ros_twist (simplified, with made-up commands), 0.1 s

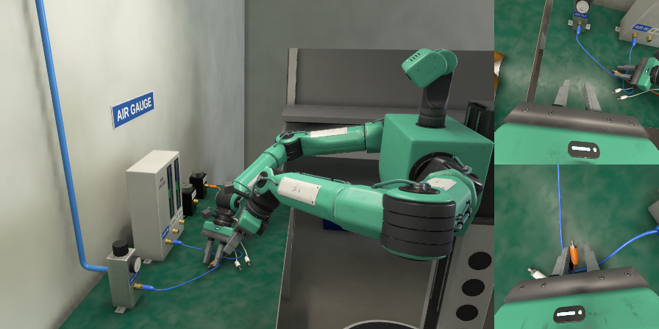R 699 99 16, 21 49 -84, 92 -38 0, 28. L 598 305 212, 53 -3 -85, -5 -100 1, 28. Camera 455 1135 734, 12 -93 -34, -99 -12 1

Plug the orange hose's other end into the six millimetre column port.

right_twist: {linear: {x: -0.003, y: -0.006, z: 0.000}, angular: {x: 0.00, y: 0.00, z: 0.00}}
right_gripper: {position: 0.028}
left_twist: {linear: {x: 0.000, y: 0.000, z: 0.000}, angular: {x: 0.00, y: 0.00, z: 0.00}}
left_gripper: {position: 0.028}
